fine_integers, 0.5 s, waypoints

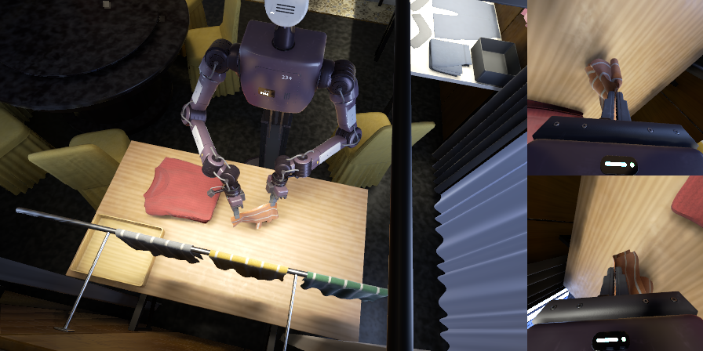R 522 -71 1008, 45 21 -87, -72 -49 -49, 3. L 433 68 1007, 42 -7 -90, 78 53 33, 3. Base. Camera 942 78 2265, -45 -5 -89, -20 98 4
52231,-7129,100846,-23635,12892,-4298,265,43270,6758,100740,13328,23652,2063,334,0,0,0

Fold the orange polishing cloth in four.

52519,-5492,98865,-26391,9735,-3388,536,40120,5231,98727,9770,26002,577,582,5,-23,-1
